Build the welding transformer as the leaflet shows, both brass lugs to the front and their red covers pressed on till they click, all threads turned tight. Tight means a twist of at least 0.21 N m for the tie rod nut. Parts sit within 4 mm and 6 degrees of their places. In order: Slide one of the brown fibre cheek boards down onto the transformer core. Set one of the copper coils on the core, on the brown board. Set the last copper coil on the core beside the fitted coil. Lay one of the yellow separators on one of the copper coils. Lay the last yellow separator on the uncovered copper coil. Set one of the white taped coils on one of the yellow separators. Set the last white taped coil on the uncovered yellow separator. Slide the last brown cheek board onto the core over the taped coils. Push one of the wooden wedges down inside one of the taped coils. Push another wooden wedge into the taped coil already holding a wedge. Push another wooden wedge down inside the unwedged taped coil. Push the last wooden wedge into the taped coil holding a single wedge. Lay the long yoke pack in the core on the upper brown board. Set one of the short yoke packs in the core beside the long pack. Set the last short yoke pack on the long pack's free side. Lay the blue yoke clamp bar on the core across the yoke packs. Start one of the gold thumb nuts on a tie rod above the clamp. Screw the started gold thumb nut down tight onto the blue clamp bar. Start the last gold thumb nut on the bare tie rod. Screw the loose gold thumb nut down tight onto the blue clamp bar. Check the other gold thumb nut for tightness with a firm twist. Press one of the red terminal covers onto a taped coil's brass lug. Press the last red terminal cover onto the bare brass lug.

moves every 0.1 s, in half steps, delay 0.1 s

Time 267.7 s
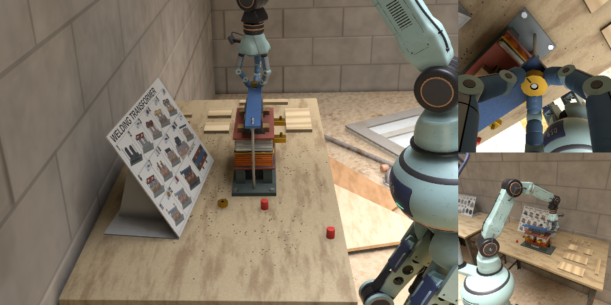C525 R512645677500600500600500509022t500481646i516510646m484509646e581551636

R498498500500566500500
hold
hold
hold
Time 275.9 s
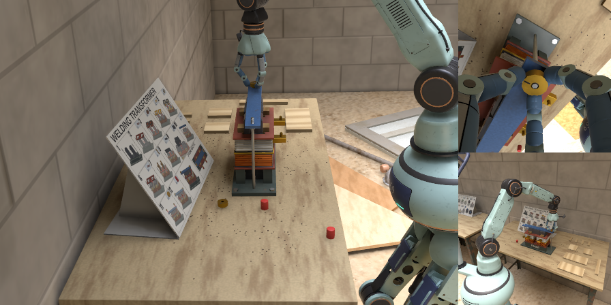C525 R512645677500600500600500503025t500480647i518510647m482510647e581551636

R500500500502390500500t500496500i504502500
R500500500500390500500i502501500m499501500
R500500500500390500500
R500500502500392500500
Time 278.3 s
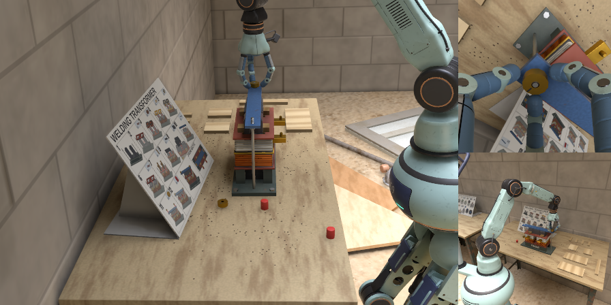C525 R512645677501600499538499408035t500475647i523513647m478513647e581551636

R500500500502434502500
R500500500500478500500
R500500500
hold
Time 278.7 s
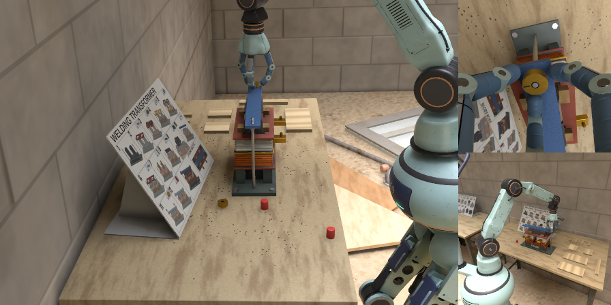C525 R512645677500600500571500429035t500475647i523513647m478513647e581551636

R500500500500500500500t500506500i495497500m505497500
Rt500511500
R500502500t500505500i495497500m505497500
Rt500502500i494497500m505497500
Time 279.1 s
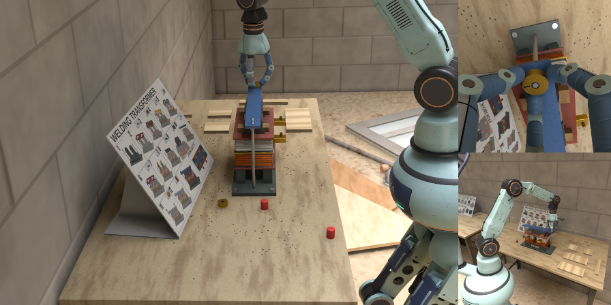C525 R512645677500600500571500429025t500481647i519510647m482511647e581551636

R502502498500508500500t500502499i498499499m502499499
R502502500500546500500t500510496i490494495m510494495
R500502500500584500500t500517492i481490489m518489489
R500500500500602500500t500519491i479489488m520488488
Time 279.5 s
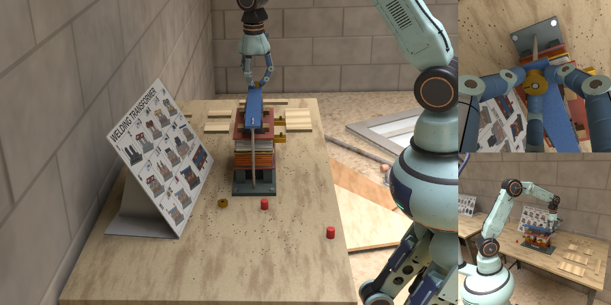C525 R512645677500600500544500410022t500482647i517509647m484510646e581551636

R500500500498604500500t500520490i477488486m521486486
R500500498498606500500i476488485m522486486
R500500498498606500500t500520490
R500498498500606500500
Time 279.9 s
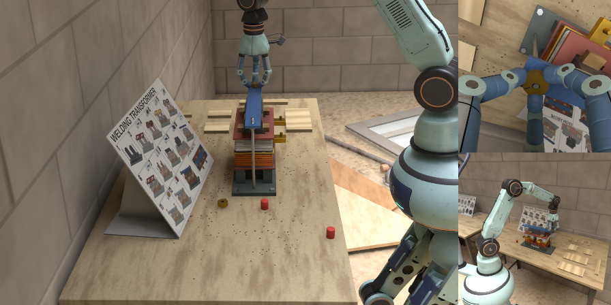C525 R512645677500600500467500406021t500482646i517508646m485510646e581551636

R500498498500608500500
R498498498498606500500
R498498498498606500500
R498498498498606500500
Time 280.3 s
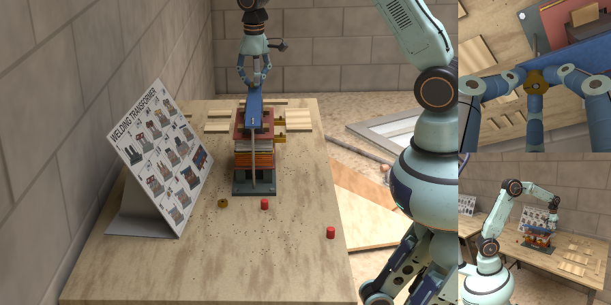C525 R512645677500600500409500459020t500482646i517508646m485510646e581551636

R498498498500606500500
R498498498500606500500
R496498499500604500500
R496498501500606500500
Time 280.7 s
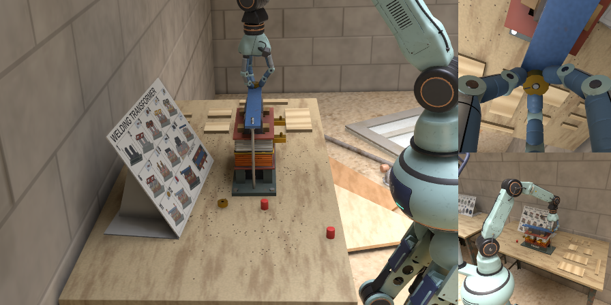C525 R513645677501600500407501536021t500482646i517508646m484509646e581551636

R496498501500604502500
R496498501500590502500
R498498502500578502500m521485486
R498498502500570502500
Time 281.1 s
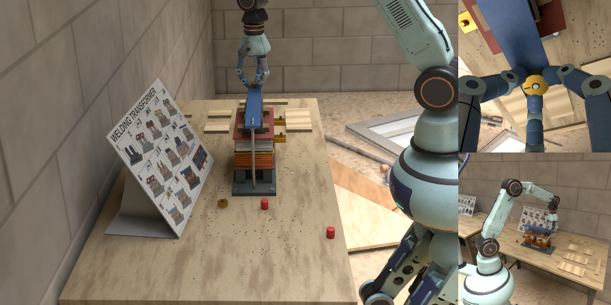C525 R513645677500600500451500587020t500482646i517508646m484509646e581551636

R498498502500570500500
R498498502500568500500
R498498502500568500500
R498498502500568502500
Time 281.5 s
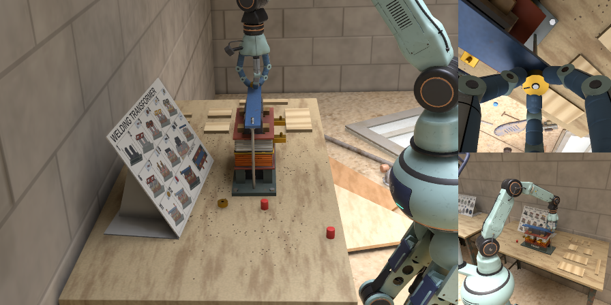C525 R512645677501600500501500600020t500482646i516509646m484509646e581551636

R498498502500570502500
R498498502500568500500
R498498502500568500500
R500498502500568500500
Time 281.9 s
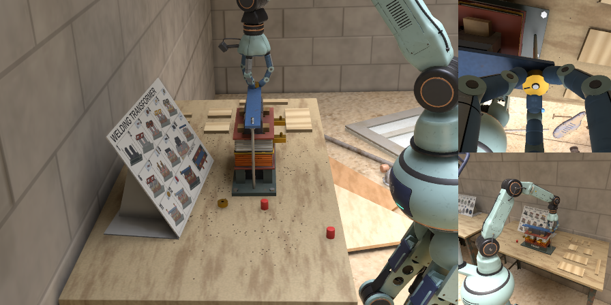C525 R512645677500600500551500586020t500482646i516509646m484509646e581551636

R500498502500568500500
R500498502500570500500
R500498502500570500500t500517491i478493488m517485488
R500498502500570500500t500519490i476493487m518482487
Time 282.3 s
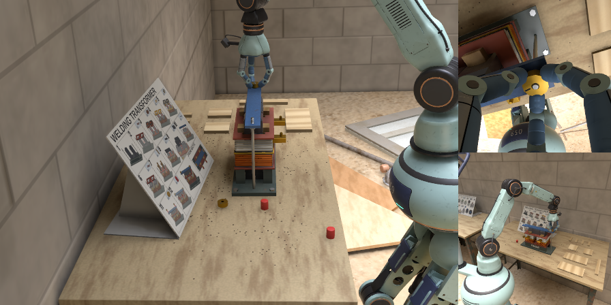C525 R512645677500600499587500550020t500483646i518505646m486512646e581551636

R500498502500570500500i474494486m518480486
R500498500500568500500i474495486m518479486
R502498500500568500500t500517491i476497488m516480487
R502498500500570500500t500519490i474496486m517478485
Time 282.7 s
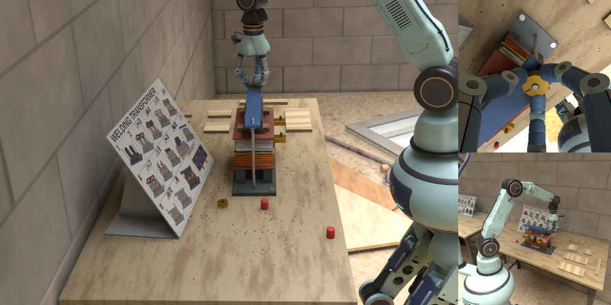C525 R512645677500600499600500500020t500483646i518504646m486512646e581551636

R500498500500564500500i473497486m517477485
R500498500500540500500i473498486
R502496500500516500500i472500486m516475485
R500500500500498500500m515474485
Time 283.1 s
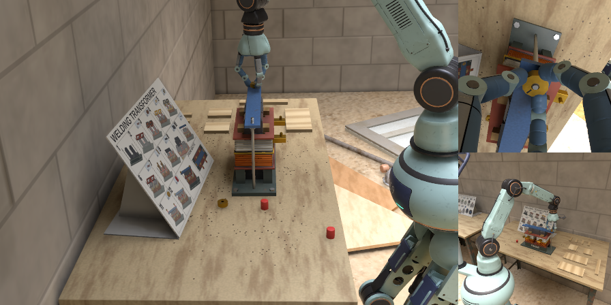C525 R512645677500600499595500470020t500483646i518503646m487513646e581551636

hold
Rt501519490i472502486m515472485
hold
Rt501519489i471503486m514471484
Rt501517492i476498488m516477486
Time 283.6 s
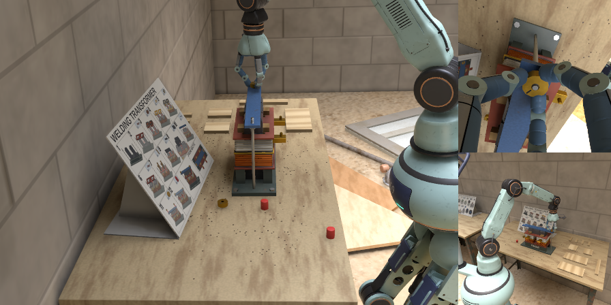C525 R512645677500600499596500473020t500483646i517504646m486513646e581551636

Rt500507497i489501496m507492496
R500498498t500499500i501500500m500501500
Rt500497500i502502500m498501500
Rt500495500i503503500m495501500
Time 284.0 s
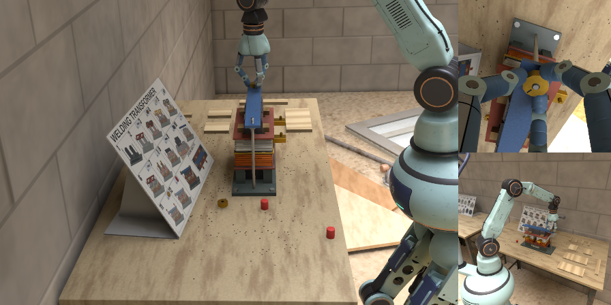C525 R512645677500600499596500473024t500481646i520504646m486515646e581551636

Rt500489500i507508500m489502500
Ri508509500m489501500
Rt500494500i504508500m493500500
Rm498499500
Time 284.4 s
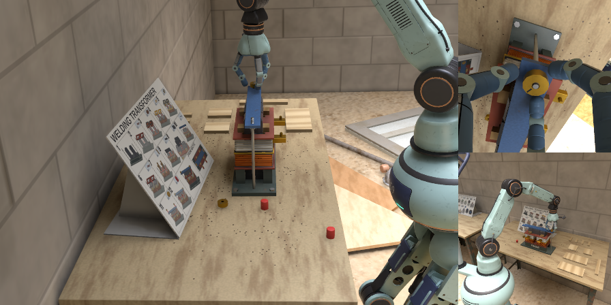C525 R512645677500600499596500472041t500472647i526511646m476516646e581551636

R500482498t500499500m499499500
R497454494500498500500
R488432471500484500500
R473422441500464500500
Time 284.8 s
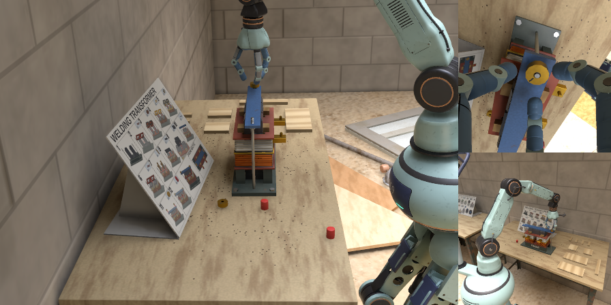C525 R511636674500600499597500477043t500470647i526515646m474515646e583549634

R465430422500442500500
R464446418500424500500
R469462424500414500500
R471474427500412500500
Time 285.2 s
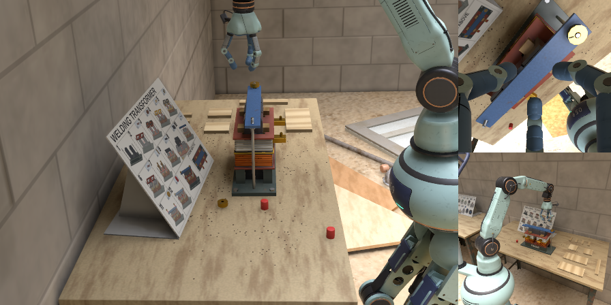C525 R504624657500600500595500530043t500470647i526515646m474515646e584548627

R473486427500414500500
R473494425500414500500
R475502427500414500500
R477508426500414500500
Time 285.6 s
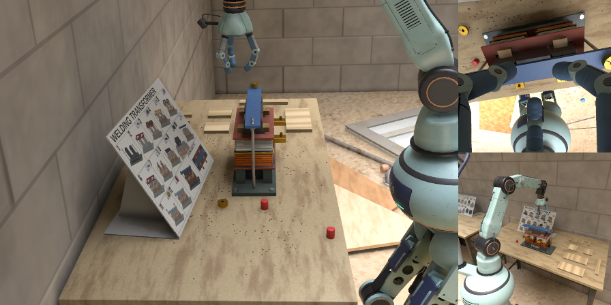C525 R498622641500600501557499582043t500470647i526515646m474515646e582548622

R479510424500414500500
R481514424498412500500
R481516424498412500500
R483514424500412500500
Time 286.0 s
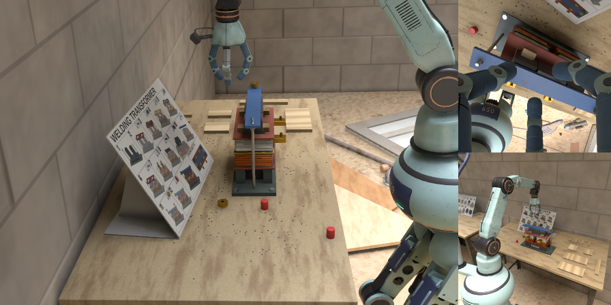C525 R494625627500600500502500600043t500470647i526515646m474515646e580549619

R483508424500414500500
R483504424500414500500
R485506425498414500500
R485510425498414500500
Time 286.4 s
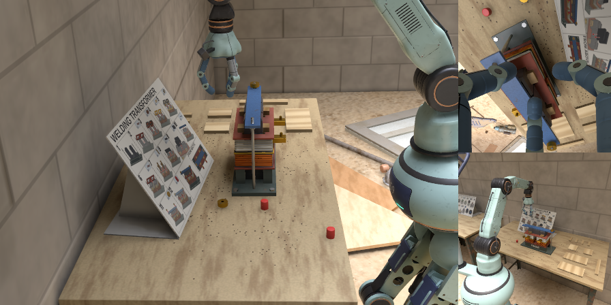C525 R490627608500600500433500575043t500470647i526515646m474515646e576552612

R488524433500414500500
R490546445500412500500
R492564459498412500500
R494572473498414500500
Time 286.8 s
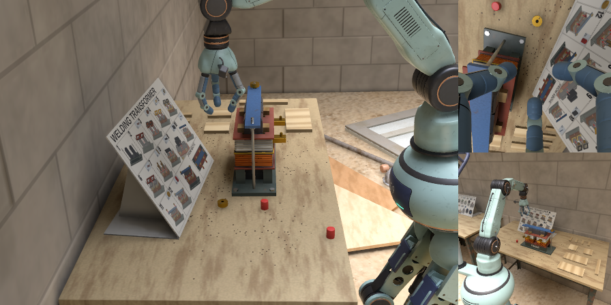C525 R488636595500600500402500518043t500470647i526515646m474515646e572555607

R497576482500414502500
R498576486500412502500
R498576488500414500500
R499576492500416500500
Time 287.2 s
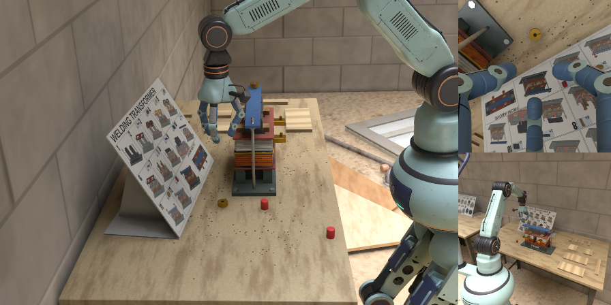C525 R488653592500600500411500454043t500470647i526515646m474515646e567559605

R499580494500416500500
R499586494500414500500
R499598496500420502500
R500610498500432502500
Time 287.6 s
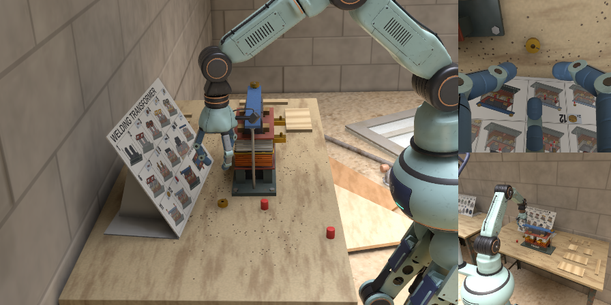C525 R487672591500600500455500411043t500470647i526515646m474515646e561566604

R500602498500454500500
R500580498500478500500
R500548500
R500518500500498502500
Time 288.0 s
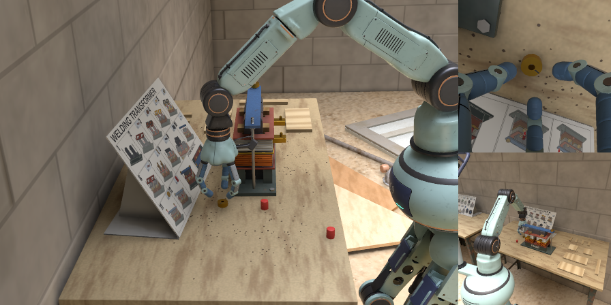C525 R487689590501600500476500403043t500470647i526515646m474515646e554574602

hold
hold
R500502500
R501514504
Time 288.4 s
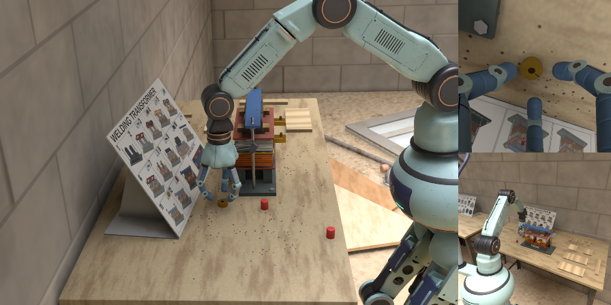C525 R487690590500600500476500403043t500470647i526515646m474515646e554574602

R503526508
R503530508
R501528504
R500518502
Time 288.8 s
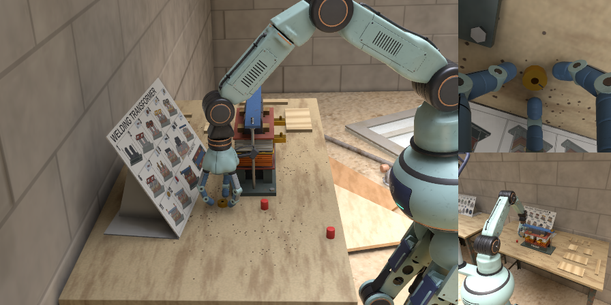C525 R488696591500600500476500403043t500470647i526515646m474515646e552577603

hold
R500500500
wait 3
Rt500512500i491495500m510494500
hold
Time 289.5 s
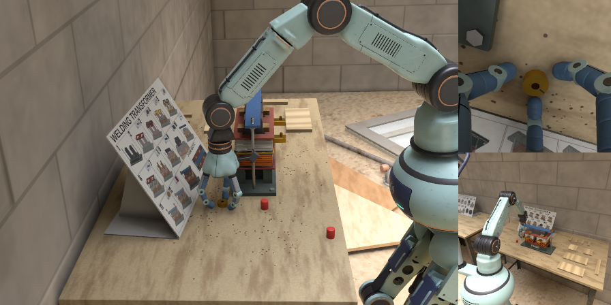C525 R488696591500600500476500403043t500471647i526514646m474515646e552577603

Rt500512500i490495500m510494500
Ri492495500m505497500
Rt500502499i498499499m503498499
Rt500506496i492495495m509495495
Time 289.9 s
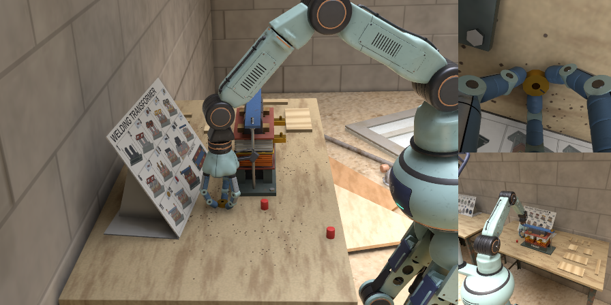C525 R488696592500600500476500403024t500482647i518510647m482510648e552577603

Rt500512494i487492492m515491491
Rt500513493i484491491m517491490
Rm515492492
Rt500512494
